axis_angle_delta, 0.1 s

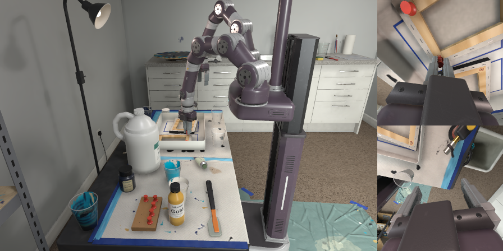R 320 -438 241, 1 -1 -100, 52 -86 1, 94. L 367 -69 48, 1 0 -100, 86 -52 1, 14. Base. Camera 152 1191 648, 15 -90 -41, -99 -15 -2

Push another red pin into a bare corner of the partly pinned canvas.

right position: 0.1 0.0 -0.1; rotation: 0.16 0.99 0.00 0.1
left position: -0.1 0.1 -1.0; rotation: -0.75 0.21 0.63 0.5; gripper: 0.0
base: 0.0 0.0 0.0
